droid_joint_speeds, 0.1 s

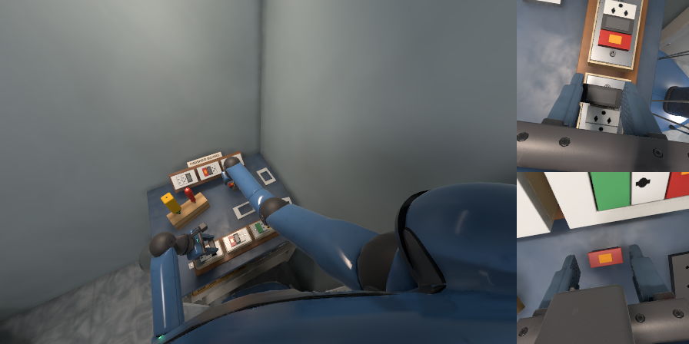R joints -16 39 46 -2 -65 6, 702 -40 61, 34 6 -94, 18 -98 0, 62. L joints 0 -14 122 31 -99 107, 366 101 105, 11 -51 -85, -98 -17 -3, 46. Torso joints 750. Base. Camera 103 -21 851, 60 -18 -78, -28 -96 0

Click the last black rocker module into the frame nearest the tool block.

[0.00, -0.02, 0.05, 0.00, -0.02, 0.00, 0.34, 0.07, -0.08, 0.01, 0.00, 0.03, -0.09, 0.61, 0.000, 0.000, 0.000, 0.00]
